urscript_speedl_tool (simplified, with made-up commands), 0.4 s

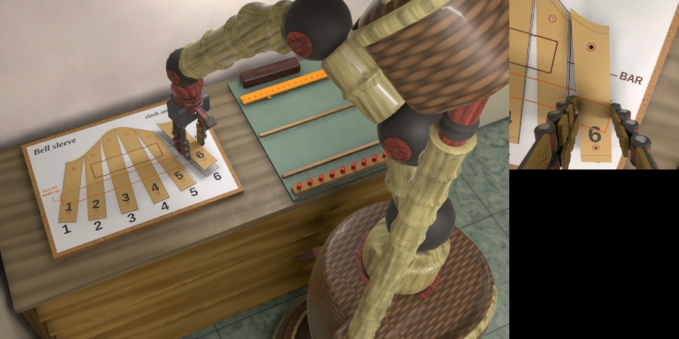R -125 1229 925, -1 100 0, 74 0 68, 41. Base. Camera 1291, 2 82 57, 100 -3 0

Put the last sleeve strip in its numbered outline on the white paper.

speedl(in_tool([-0.002, 0.003, 0.011, 0.00, 0.00, -0.04]), a=5)
rq_move(176)
set_base([0.000, 0.000, 0.000])
